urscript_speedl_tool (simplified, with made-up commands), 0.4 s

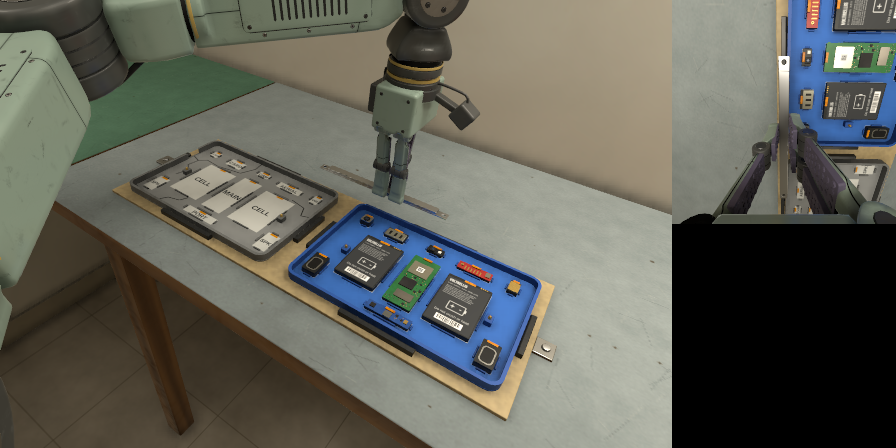R 102 321 501, 0 100 1, -55 1 -83, 11. Camera 381, 4 62 78, 100 -7 0

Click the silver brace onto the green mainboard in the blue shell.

speedl(in_tool([0.191, 0.185, 0.010, 0.00, 0.00, 0.01]), a=5)
rq_move(254)
